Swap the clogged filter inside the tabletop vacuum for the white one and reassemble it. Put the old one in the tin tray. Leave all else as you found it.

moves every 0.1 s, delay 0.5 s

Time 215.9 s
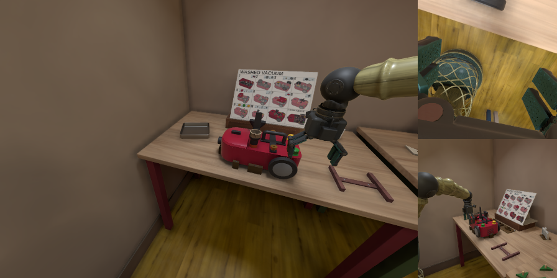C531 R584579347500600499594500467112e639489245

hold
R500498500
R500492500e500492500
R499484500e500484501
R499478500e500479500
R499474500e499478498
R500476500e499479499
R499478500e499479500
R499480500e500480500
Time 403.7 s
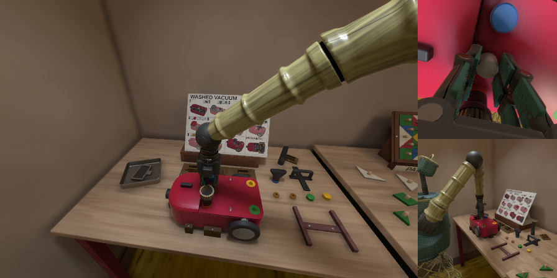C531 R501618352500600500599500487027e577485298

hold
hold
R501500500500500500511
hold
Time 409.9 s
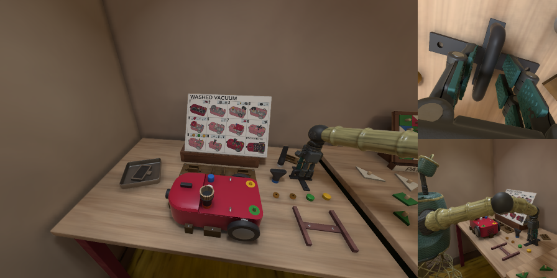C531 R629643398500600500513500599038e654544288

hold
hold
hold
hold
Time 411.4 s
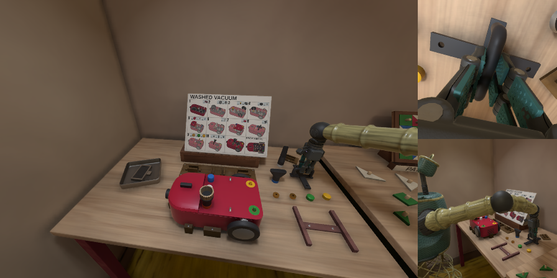C531 R629638398500600500513500599016e653542287

R490460496e495482493
R481465491e496482492
R467477486e496484492
R456489482
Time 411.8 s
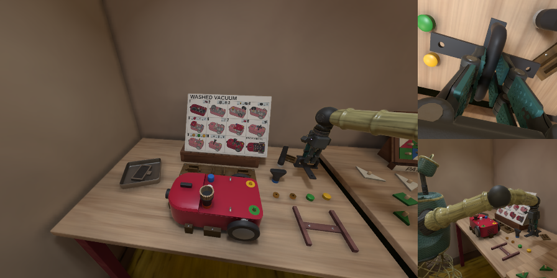C531 R629620398500600500513500599016e653534284

R452494480
R452494479
R452494478e495489497
R452495479
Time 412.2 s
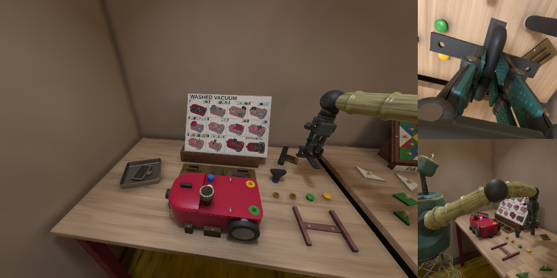C531 R623601396500600500514500599016e651525280

R452495480500499501500
R452495479
R451494478e489488503
R451494479e488489505
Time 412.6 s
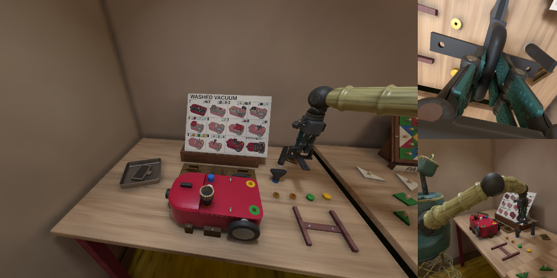C531 R602598387501600500513500599016e648518278

R452495480e485487506
R452495479e483486507
R452494479e482486507
R452495479e480486508
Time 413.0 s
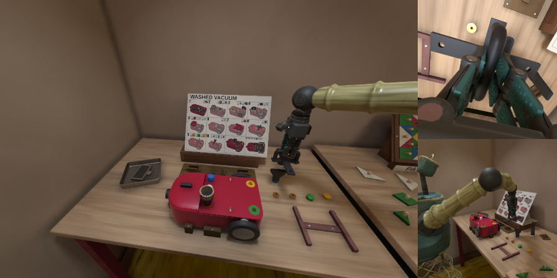C531 R584596379501600501512499599016e644513278

R451495479e478486509
R452494479e477486509
R452494480
R452495480
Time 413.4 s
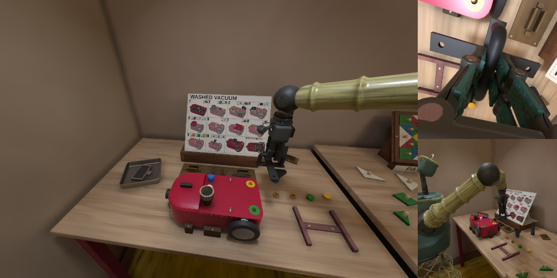C531 R560593368501600501513499599016e636506281

R452498480
R455502481e475491512
R470514487
R485525493
